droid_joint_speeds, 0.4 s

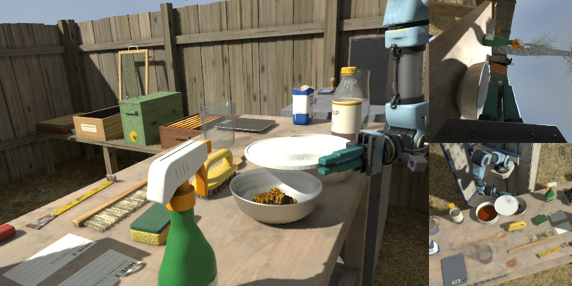R joints 87 41 -7 141 73 94 -94, 377 -387 103, 97 26 1, -1 1 100, 8. Torso joints 640. Camera 687 107 328, -19 -94 -29, -97 22 -7

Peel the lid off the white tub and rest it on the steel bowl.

[-0.23, 0.24, 0.19, -0.02, -0.02, -0.17, -0.18, 1.00, 0.000]
